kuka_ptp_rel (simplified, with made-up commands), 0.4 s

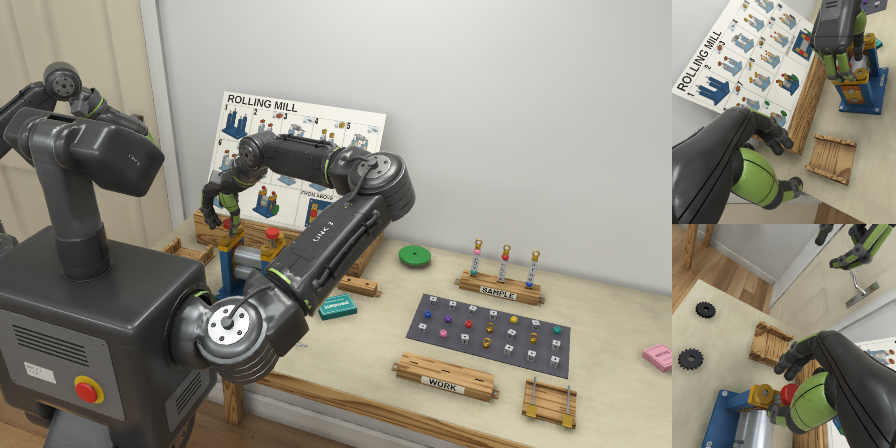R joints 117 25 -105 100 117 -46 -6, 438 43 182, 1 0 -100, 25 97 1, 34, tips 12 20 125, 24 69 126, 6 70 125, -10 40 66, -21 39 60. L joints 96 63 -60 102 103 -87 -2, 454 262 272, 0 0 -100, -71 70 0, 35, tips 15 -22 124, 24 -71 125, 6 -72 125, -10 -40 66, -21 -39 59. Torso joints 368. Base. Camera -484 -546 821, 81 30 -51, 35 -94 2

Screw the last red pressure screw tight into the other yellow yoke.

R: PTP_REL {A1 -4.26, A2 -3.08, A3 1.86, A4 -11.73, A5 3.24, A6 -4.05, A7 -9.04}
R: GRIP(29.8)
R: SET_thumb({thumb_x 1.1, thumb_y -0.1, thumb_z 0.1})
R: SET_middle({middle_x -0.3, middle_y -1.7, middle_z -0.1})
L: PTP_REL {A1 -0.04, A2 -0.48, A3 -0.20, A4 -0.55, A5 -0.23, A6 0.01, A7 -0.14}
L: GRIP(35.0)
SET_base({forward -0.7, left 0.6, turn_left 0.10})
